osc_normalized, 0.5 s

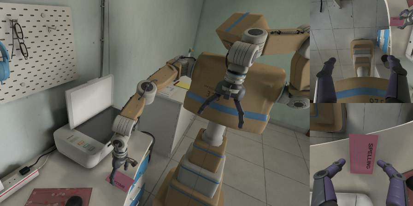R 488 -341 785, -1 0 -100, 100 0 -1, 80, tips 0 -49 146, 0 48 147. L 347 -3 1188, 0 0 -100, 0 -100 0, 126, tips 0 75 146, 0 -74 147. Camera 946 -9 1519, -80 -35 -49, -46 88 12

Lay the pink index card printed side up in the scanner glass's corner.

[0.019, 0.003, -0.021, -0.004, -0.002, -0.011, -0.28, 0.000, 0.000, 0.000, 0.000, 0.000, 0.000, 0.000, 0.001, 0.000, 0.000, 0.000, 0.000, -1.00, 0.000, 0.000, 0.000, 0.000, 0.000, 0.000]
